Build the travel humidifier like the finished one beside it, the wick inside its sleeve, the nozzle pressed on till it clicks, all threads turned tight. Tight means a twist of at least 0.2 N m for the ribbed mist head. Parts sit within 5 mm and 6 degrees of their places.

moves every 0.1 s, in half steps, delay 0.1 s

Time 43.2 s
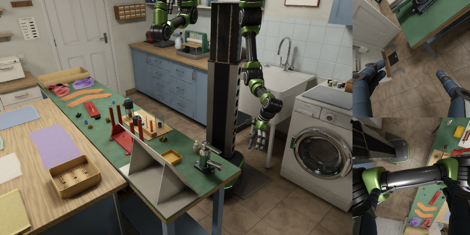C528 R494538685500600500449501414126t500425646i512574647m488574647e472563645 L592691522465576445489555583105t500562645i512439646m488439646e611632624

R498508490504520473500 L479500519498502509500t500488500
R494512485506528464500t500511499i500490499m500490499 L473500524498504512500t500488500i500511500m500511500
R492516475508534452500t500511499i500490499m500490499 L465500531499504514500t500488500i500509500m500509500
R491520464509540445500t500511500i500489500m500489500 L457500537499504517500t500498500i500503500m500503500
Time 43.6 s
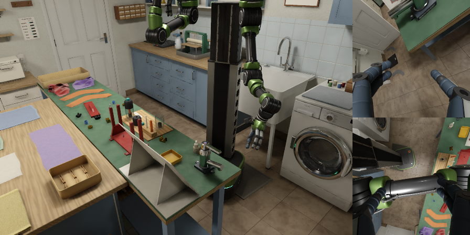C528 R495540682518598503439513422104t500439646i512560647m488560647e464569651 L588691525460574445487555583078t500548646i512453646m488453646e611634627

R491522457505540440500t500512500i500488500m500488500 L450502542498506519500t500488499i500510500m500510500
R491524451504542438500t500513500i500487500m500487500 L444504547498506522500t500502500i500499500m500499500
R492526447504542438500t500512500i500488500m500488500 L440504552497506523500
R491528441504540438500t500512500i500488500m500488500 L436504556497506526500i500496500m500496500
